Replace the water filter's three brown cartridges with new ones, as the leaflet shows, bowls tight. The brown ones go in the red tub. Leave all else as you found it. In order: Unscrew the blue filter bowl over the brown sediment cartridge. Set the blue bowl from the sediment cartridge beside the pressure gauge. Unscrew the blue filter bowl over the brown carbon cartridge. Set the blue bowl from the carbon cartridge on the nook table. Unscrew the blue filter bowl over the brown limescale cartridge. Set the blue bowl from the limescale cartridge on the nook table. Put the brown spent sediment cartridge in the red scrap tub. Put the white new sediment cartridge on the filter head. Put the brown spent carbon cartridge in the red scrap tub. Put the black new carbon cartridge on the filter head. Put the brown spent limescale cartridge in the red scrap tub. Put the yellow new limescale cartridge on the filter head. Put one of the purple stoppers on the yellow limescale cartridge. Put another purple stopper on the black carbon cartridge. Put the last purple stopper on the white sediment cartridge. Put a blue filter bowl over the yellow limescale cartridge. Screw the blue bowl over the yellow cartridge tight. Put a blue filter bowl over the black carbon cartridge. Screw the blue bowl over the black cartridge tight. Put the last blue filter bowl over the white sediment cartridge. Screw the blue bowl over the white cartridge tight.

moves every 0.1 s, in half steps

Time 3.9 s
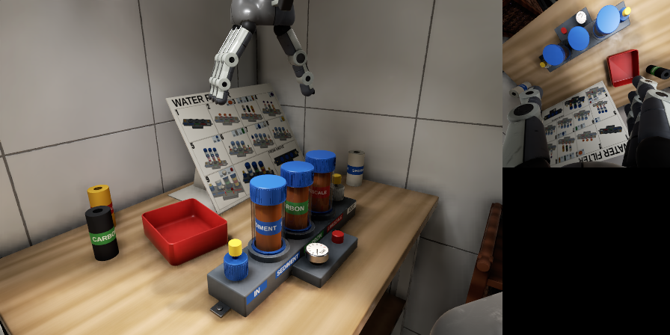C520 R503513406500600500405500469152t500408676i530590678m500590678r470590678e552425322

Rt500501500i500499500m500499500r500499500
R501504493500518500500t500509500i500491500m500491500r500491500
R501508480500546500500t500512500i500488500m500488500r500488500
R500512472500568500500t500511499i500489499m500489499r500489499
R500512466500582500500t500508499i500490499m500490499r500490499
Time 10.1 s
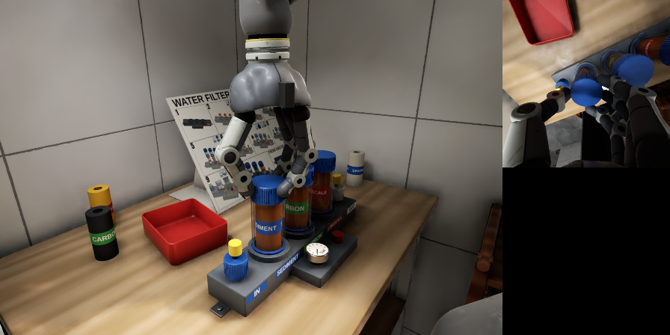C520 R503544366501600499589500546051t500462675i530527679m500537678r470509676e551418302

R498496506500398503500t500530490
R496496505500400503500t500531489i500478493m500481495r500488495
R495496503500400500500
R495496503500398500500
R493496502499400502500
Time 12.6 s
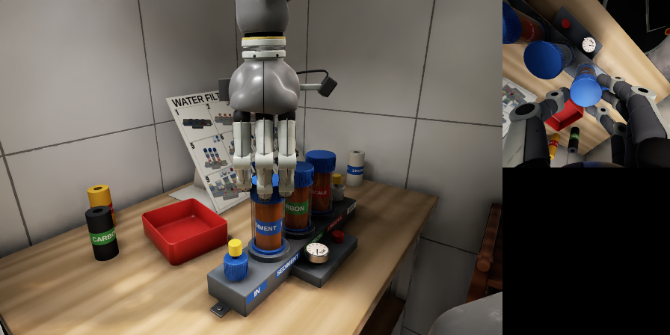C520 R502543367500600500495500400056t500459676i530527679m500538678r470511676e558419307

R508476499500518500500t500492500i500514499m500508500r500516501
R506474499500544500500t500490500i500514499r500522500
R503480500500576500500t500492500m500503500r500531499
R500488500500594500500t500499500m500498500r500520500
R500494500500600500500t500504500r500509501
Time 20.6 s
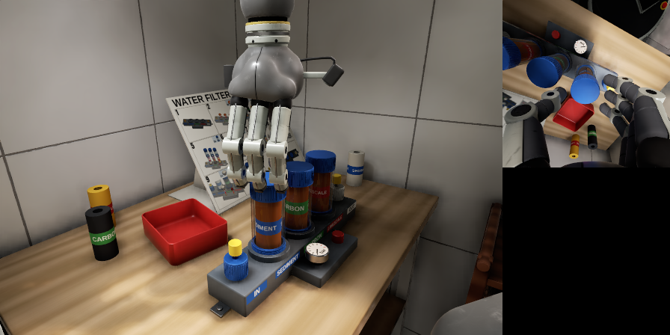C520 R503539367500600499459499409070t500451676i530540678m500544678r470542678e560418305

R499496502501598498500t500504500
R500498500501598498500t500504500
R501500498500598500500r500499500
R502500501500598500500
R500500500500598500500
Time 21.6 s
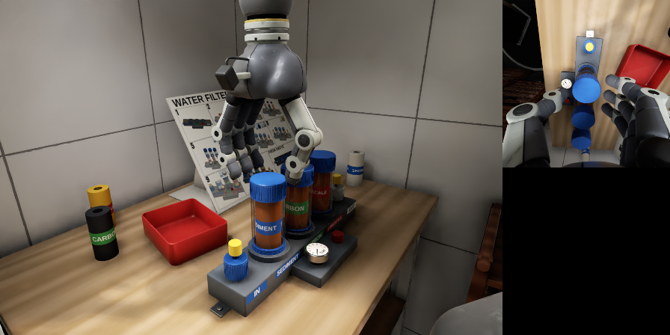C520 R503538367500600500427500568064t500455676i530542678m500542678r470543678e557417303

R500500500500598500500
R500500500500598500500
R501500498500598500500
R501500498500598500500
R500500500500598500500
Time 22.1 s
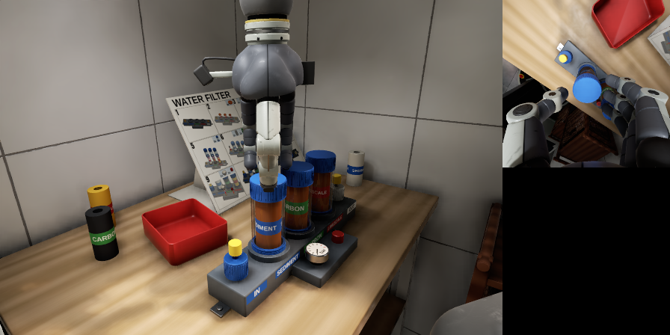C520 R503538367500600499514501599064t500455676i530542678m500542678r470543678e556417302

R499500502500598500500
R500500500501598498500
R500500500501598498500
R500500500500598500500
R500500500500598500500
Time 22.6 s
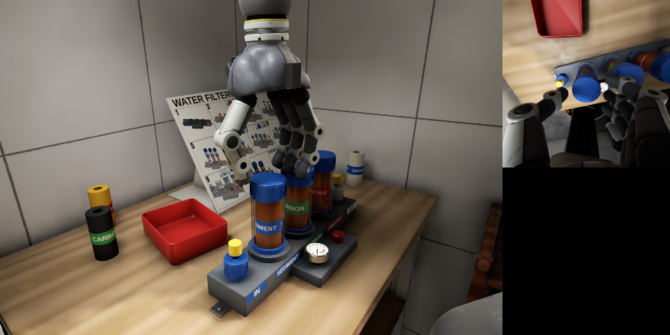C520 R503538367500600500589500546064t500455676i530542678m500542678r470543678e555417301

R500500500500598500500
R500500500500596500500
R500502500500594500500
R500508500500588500500
R500518500501570498500
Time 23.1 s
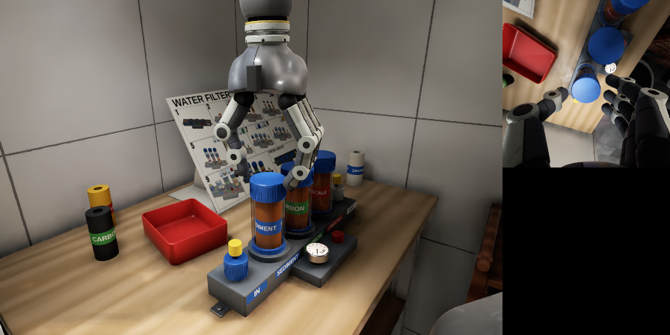C520 R503539367500600500591500458064t500455676i530542678m500542678r470543678e554417301

R500524500501548498500t500505500i500495500m500495500r500495500
R500520500500526500500
R501510498t500505500i500495500m500495500r500495500
R501504498500502500500t500505500i500494500m500495500r500495500
R500500500t500500501i500494500m500495500r500495500
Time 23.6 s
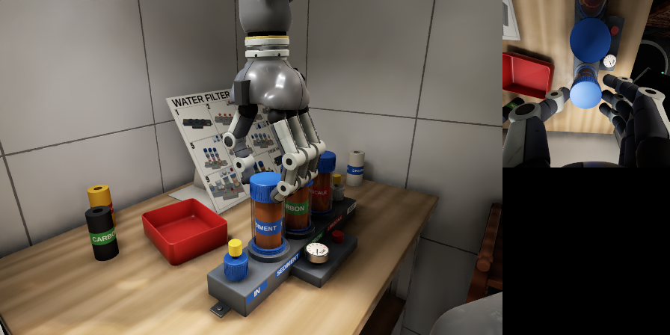C520 R503543367500600500578500438055t500459676i530537678m500538678r470537678e552418302

Rt500499500i500494500m500499500r500495500
Ri500494500r500495500
Ri500494500r500495500
Ri500494500r500495500
Ri500494500r500495500
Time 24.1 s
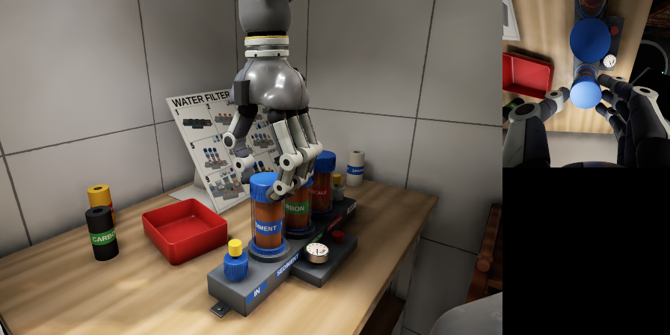C520 R503543367500600500578500438056t500458676i530527678m500538679r470530678e552418302

Ri500494500r500495500
Ri500494500r500495500
Ri500494500r500495500
R500500500500492500500i500500499r500495500
R500500500500466500500i500500499r500495500
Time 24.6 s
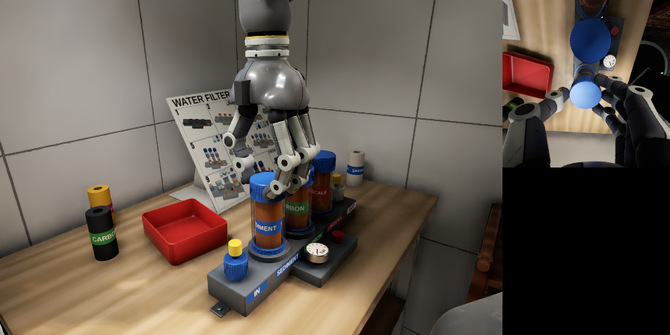C520 R503543367500600500580500440056t500458676i530522679m500537678r470522678e552418302

R500500500500440500500r500495500
R500500500500418500500t500502500i500498500m500498500r500499500
R499500502500406500500t500515497i500491497m500492498r500494497
R499500502499402502500t500527493i500484495m500486497r500489495
R499500502499402502500t500532489i500481493m500482495r500484493
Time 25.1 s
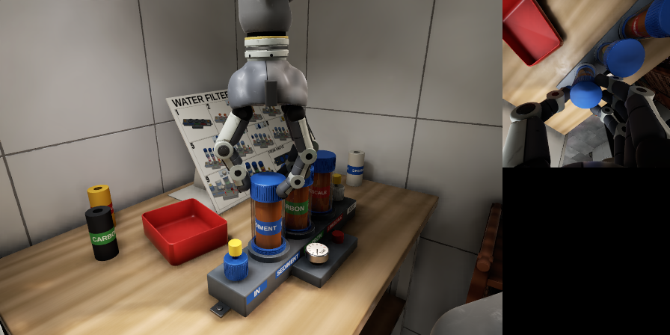C520 R503543367500600500599500513052t500461676i530523678m500536678r470519677e553418303

R499498502502402501500r500485494
R499498502502400501500t500531489i500480493m500480495r500484494
R499498502499400502500
R497498500497402500500
R497498500500402500500
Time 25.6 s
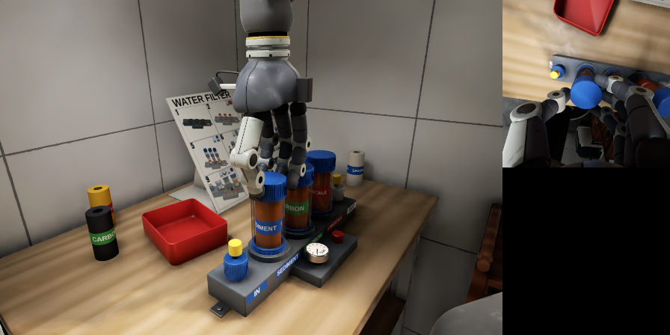C520 R503543367500600500547500588050t500462675i530522678m500536678r470518677e554418304

R498498499499400502500
R497498497499400502500
R497498497499402502500
R497498497498402499500
R497498497498400499500
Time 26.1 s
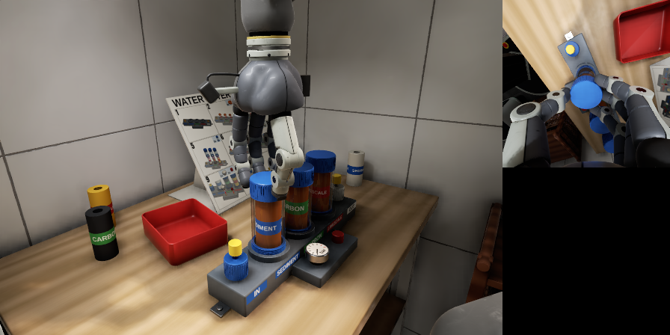C520 R503543368500600501455500589050t500462675i530522678m500536678r470517677e556418305

R498498496497400500500
R498498496498402499500
R498498496498402499500
R499498494498400499500
R499498494498400499500
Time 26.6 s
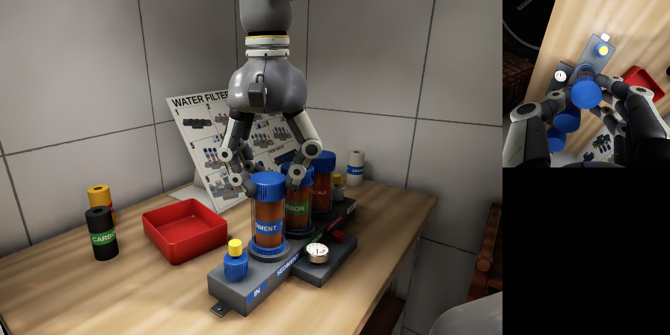C520 R503543368500600500401500514050t500462675i530522678m500536678r470517677e557418306

R499498494498402499500
R501498496500402500500
R502498494500402500500
R502498494498402499500
R501498496500402497500
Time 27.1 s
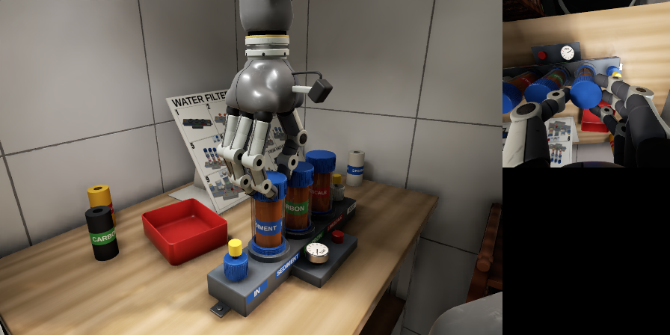C520 R503543368499600500432499427050t500462675i530522678m500536678r470517677e559419308

R504498495501400498500
R503498497500404500500t500527492i500483494m500483496r500488496
R503498497500434500500t500512498i500493498m500493499r500495499e512502507
R504498498500472500500t500499500i500501500m500501500r500501500
Rt500498500i500502500m500502500r500502500
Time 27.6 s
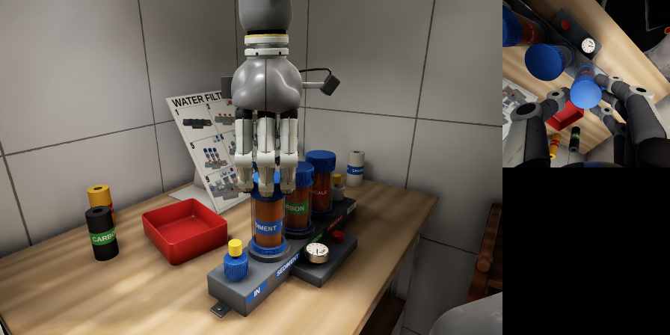C520 R502543367500600500494500400052t500460676i530523678m500536678r470518678e562419310

Rt500498500i500503500m500503500r500503500
R504490498500510500500t500497500i500504500m500504500r500504500
R504478498500522500500t500491500i500517500m500509500r500517500
R501476498501552498500t500490500i500517500m500506500r500525500
R500484500500582500500t500494500m500502500
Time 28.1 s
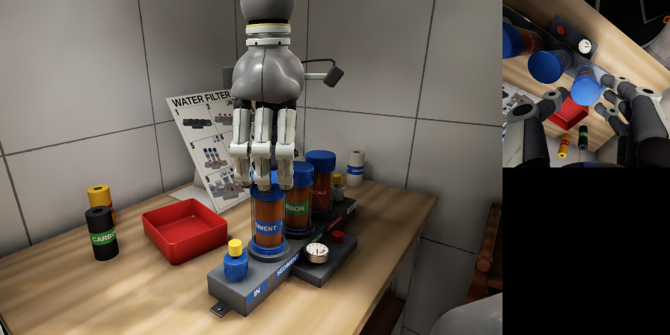C520 R503539367500600500474500403068t500453676i530537679m500544678r470533678e562418307

R499494502500594500500t500501500m500498500r500510500
R500498503498598499500t500505500r500501500
R500498500500598500500
R498500499500598500500
R501500498500598500500
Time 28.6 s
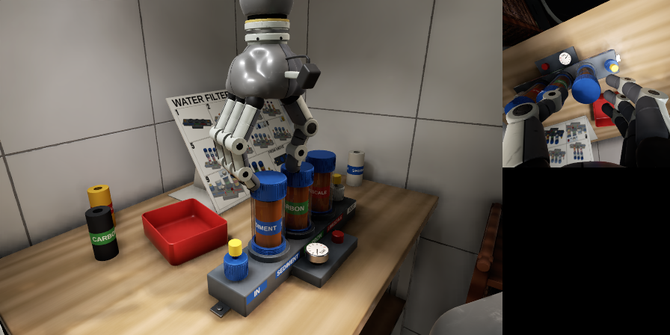C520 R503538367500600500407500464064t500455676i530542678m500543678r470543678e560418305

R502500501500598500500
R500500500500598500500
R498500499500598500500
R500500500500598500500
R500500500500598500500
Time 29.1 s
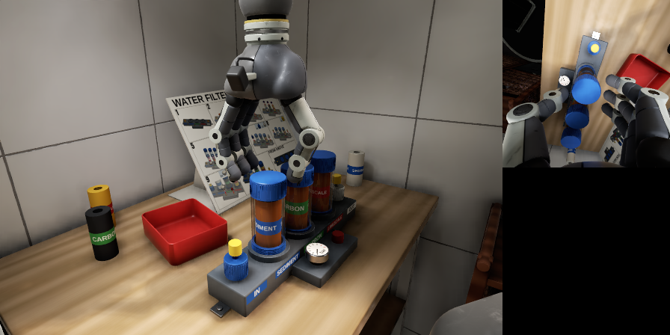C520 R503538367500600500416500555064t500455676i530543678m500543678r470543678e558418304

R500500500500598500500
R500500500500598500500
R500500500500598500500
R500500500500598500500
R500498500500598500500
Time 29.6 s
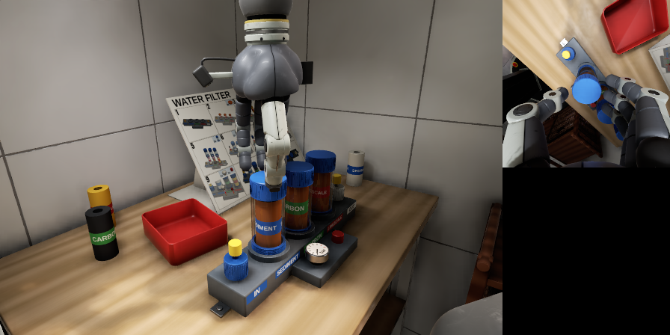C520 R503538367500600500496500600064t500455676i530543678m500543678r470543678e557418303

R500498500500598500500
R501500498500598500500
R500502500500598500500
R500500500500598500500
R500500500500598500500
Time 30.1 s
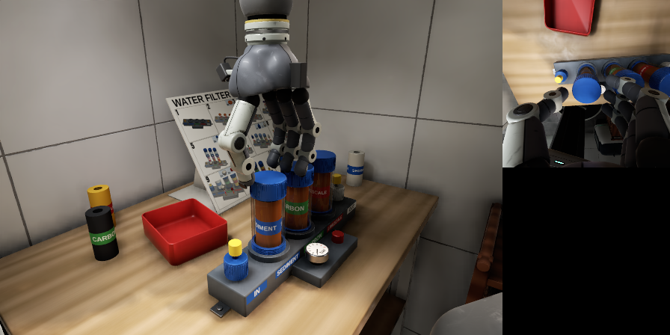C520 R503538367500600500579500561064t500455676i530543678m500543678r470543678e556417302

R500500500501598498500
R500500500501598498500
R500500500500596500500
R500504500500594500500
R500508500500586500500
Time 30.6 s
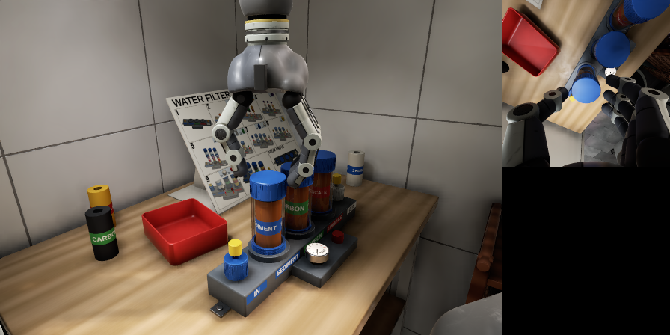C520 R503539367500600500596500472064t500455676i530543678m500543678r470543678e555417301

R500516500500568500500
R500520500500546500500t500505500i500495500m500495500r500495500
R500516500500524500500
R500508500500508500500t500505500i500495500m500495500r500495500
Rt500505500i500494500m500495500r500495500
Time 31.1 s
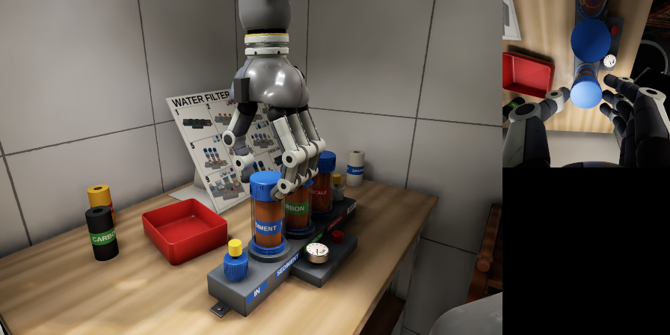C520 R503543367500600500578500438056t500459676i530538678m500539678r470538678e553418303

Rt500501500i500494500m500495500r500495500
Rt500499500i500494500m500500499r500495500
Ri500494500r500495500
Ri500494500r500495500
Ri500494500r500495500
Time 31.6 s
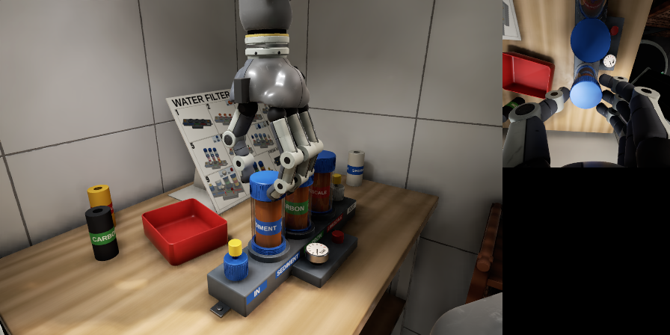C520 R503543367500600500578500438057t500458676i530530678m500538678r470531678e553418303

Ri500494500m500500501r500495500
Ri500494500r500495500
Ri500494500r500495500
Ri500499500r500495500
R500500500500490500500r500495500
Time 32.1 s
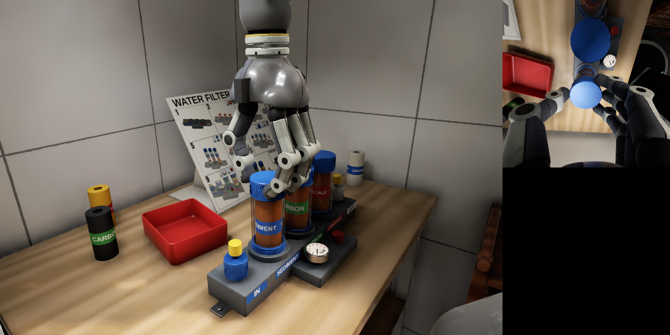C520 R503543367500600500578500438057t500458676i530523679m500539679r470524678e553418303

R500500500500464500500r500495500
R500498500500438500500r500495500
R500498500500418500500t500504500i500496499m500497500r500499500
R502498501500406500500t500517496i500489497m500491498r500495498
R500498500500400500500t500528491i500483494m500485496r500489495
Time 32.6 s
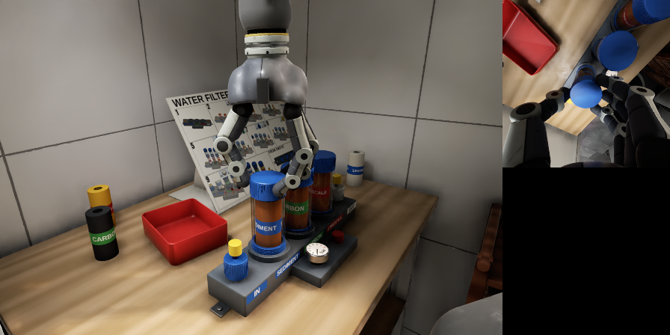C520 R503542367500600500600500496053t500461676i530524679m500537678r470519678e554418303

R499498502500400500500t500532489i500481493m500482495r500485494
R499498502499402502500
R500498500499402502500t500531489i500480493m500481495r500485494
R499498502500400503500
R497498500500400503500
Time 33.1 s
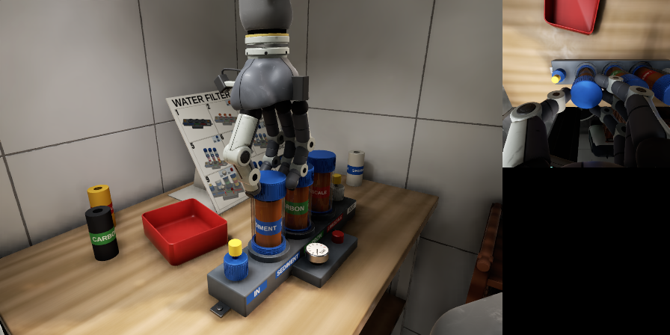C520 R503543367500600500561500580050t500462675i530523678m500536678r470517677e555418304

R497496500500402500500
R497496500500402500500
R498498499499402502500
R497498497497400500500
R497498497498400499500
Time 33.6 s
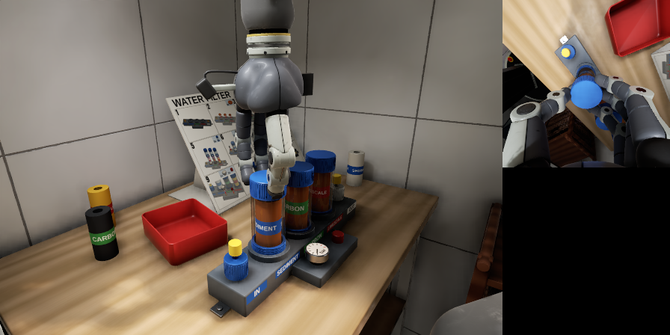C520 R503542368500600500470500595050t500463675i530523678m500536678r470517677e557418305

R497498497500402500500e511500509
R498496496499402502500
R498498496497400500500
R498498496498400499500
R498498496498402499500
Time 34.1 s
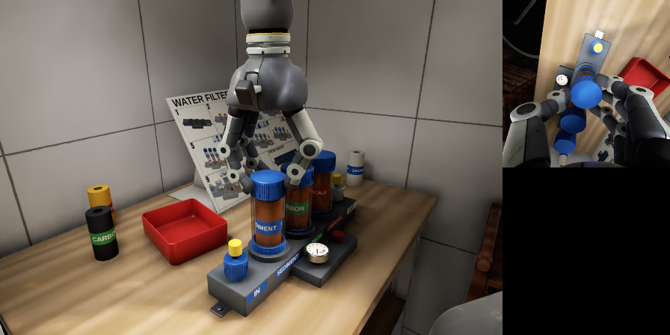C520 R503542368500600500405500530050t500462675i530523678m500536678r470517677e559418307

R499498494498402499500
R499498494500400500500
R499498494500402500500
R501498496498402499500
R501498498498402499500
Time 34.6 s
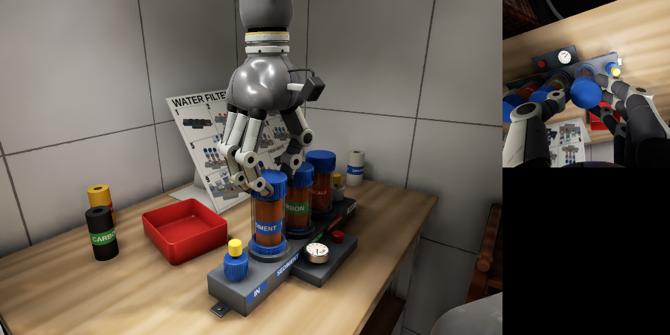C520 R503542367500600500420500440050t500463675i530523678m500536678r470517677e561418309

R500498500500402500500
R501498498500406500500
R501498498500416500500
R500496500500444500500t500531490i500480493r500487496
R500494500500472500500
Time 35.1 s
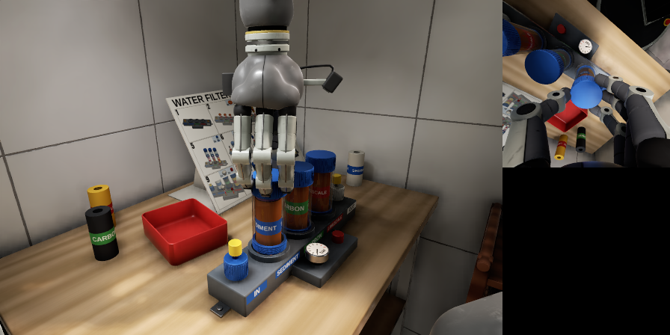C520 R503541367500600500487500401050t500463675i530523678m500536678r470517677e563419309

R500496500500488500500
hold
R500500500
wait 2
R500498500
R500490500e503492503
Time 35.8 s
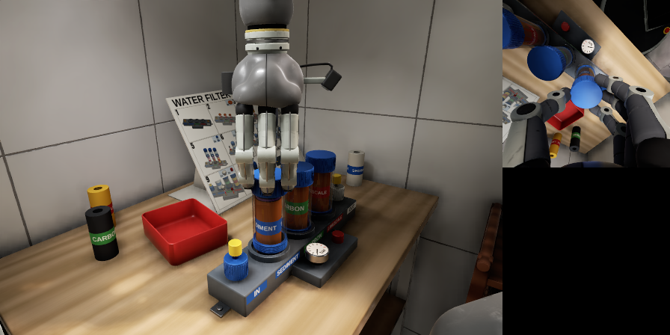C520 R503541367500600500493500400050t500463675i530523678m500536678r470517677e563419309

R500476500e503478503
R502462501e500464500
R500452500e501458496
R500450500e501458493
R500456500e500460497
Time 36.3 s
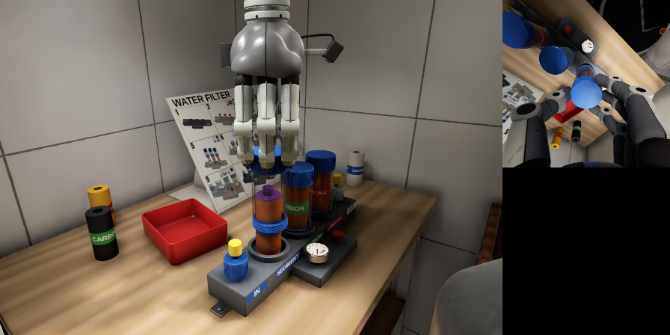C520 R503530367500600500492500400050t500463675i530523678m500536678r470517677e563409309

R500458500e500460500
R500460500e500460500
R500460500e500460500
R500460500e500460500
R500460500e500460500
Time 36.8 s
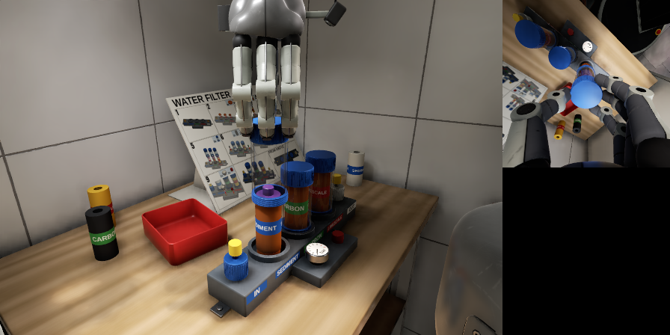C520 R503519367500600500492500400050t500463675i530523678m500536678r470517677e563398309

R500462500e500460503
R500470500e499462507
R500482500e499474507
hold
hold
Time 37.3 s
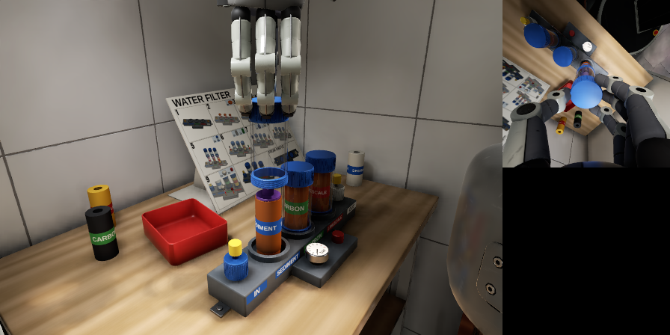C520 R503513367500600500492500400050t500463675i530523678m500536678r470517677e563390310

hold
hold
hold
R511474483500518500500
R524452465500536500500
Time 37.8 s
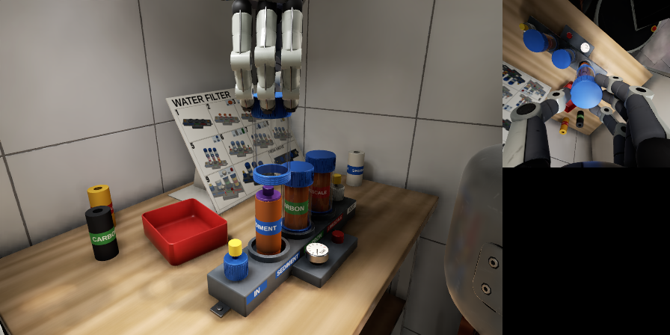C520 R504509365500600500483500401050t500463675i530523678m500536678r470517677e563389306

R535456446499552502500
R542482436497564500500
R540522439497572500500
R533556447499574502500i500479492r500486495
R525580464499570502500
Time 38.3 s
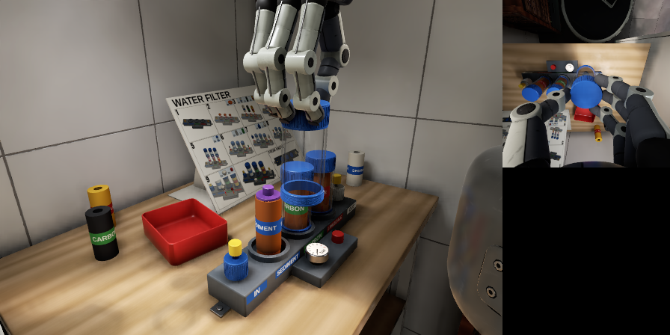C520 R514514349498600500427499432050t500463675i530523678m500536678r470517677e564386286

R515592479499566502500
R509598486499560502500
R506600489499552502500
R504598493500544503500e480522590
R503588497502534501500
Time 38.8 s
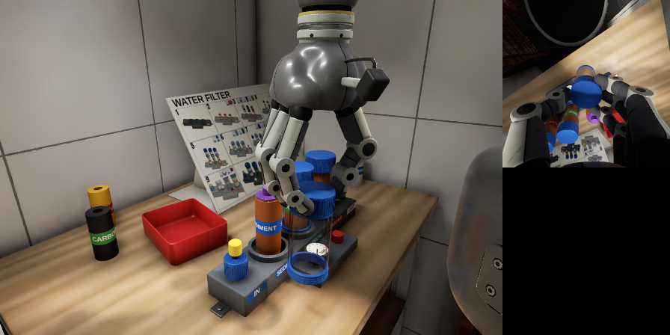C520 R516541346497600500403497476050t500463675i530523678m500536678r470517677e562390307

R501572498502524501500
R501552498
R500536500
R499526502500500500500
R500522500
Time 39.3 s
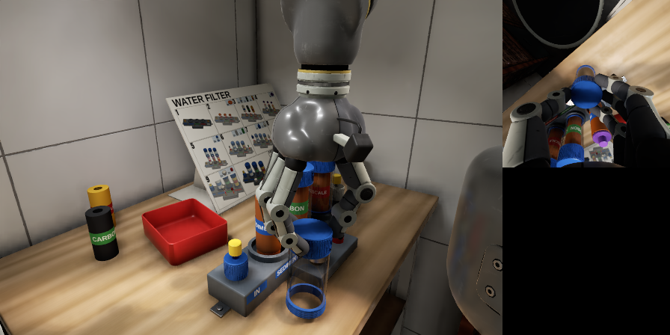C520 R516554346496600500401496484050t500463675i530523678m500536678r470517677e555396320

R502512501
hold
hold
R500502500500504500500t500524493i500484494m500485497r500490496
Rt500508498i500494498m500495499r500496499
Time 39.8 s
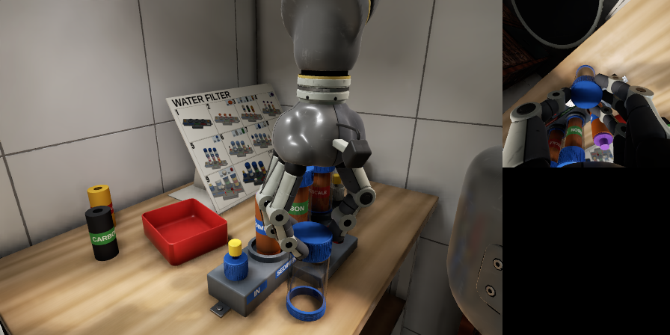C520 R516555346496600500401496485051t500462675i530523678m500536678r470517677e554396322

R500502500500502500500t500499500i500501500m500501500r500501500
R500502500500502500500t500498500i500502500m500502500r500502500
Rt500497500i500503500m500503500r500503500
Rt500496500i500504500m500504500r500504500
Rt500487501i500519500m500512500r500523500
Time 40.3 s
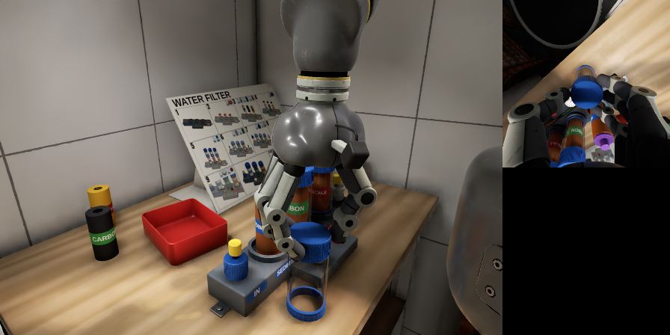C520 R516555346496600500401496486059t500458675i530527678m500541678r470521677e554396322

Rt500491501i500522499r500528500
Rt500495501i500520499m500506500r500527500
R500498500t500502500i500506499m500498500r500509500
R500480500500502500500i500499500m500494500r500499500
R502452501500508500500t500503500i500496500m500495500
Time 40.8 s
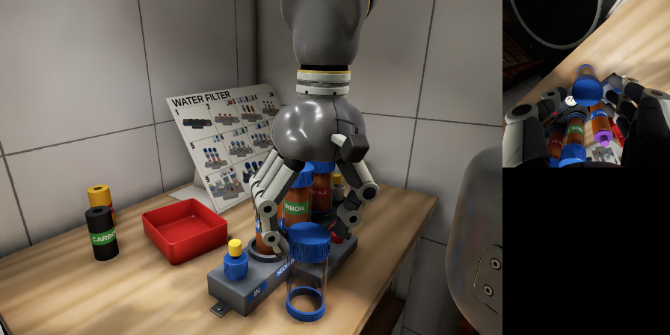C520 R516552346496600500401496488069t500453676i530546678m500546678r470546678e555395320

R500432503500538500500
R501426506497576500500
R500430510496598499500
R500440513496606499500
R499452520496608499500
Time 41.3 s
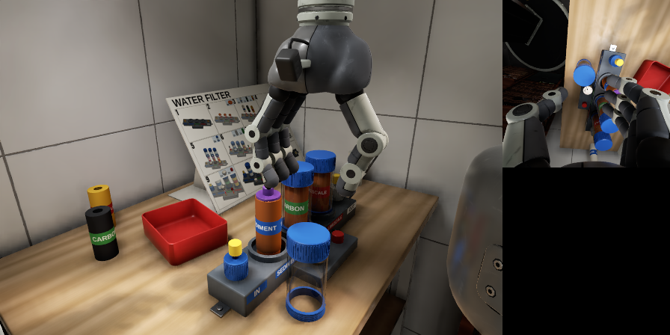C520 R516533348497600501423497564067t500454676i530544678m500544678r470544678e560388301

R500458526496608499500
R500468528496606499500
R500474531497604500500
R499482533497604500500
R500486534497604500500
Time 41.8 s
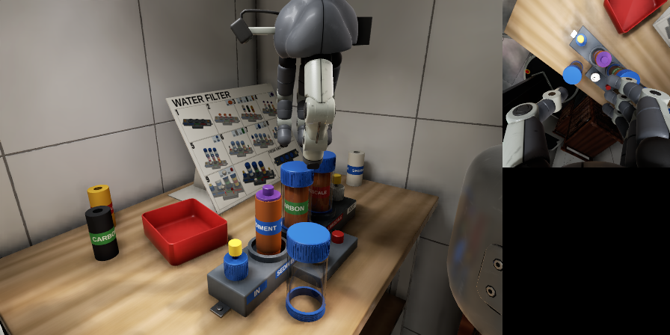C520 R516525357498600500515500599067t500454676i530544678m500544678r470544678e560388299

R502492535498602499500
R499494536498600499500
R499498536498598499500
R501502537498600499500
R499504538500602500500
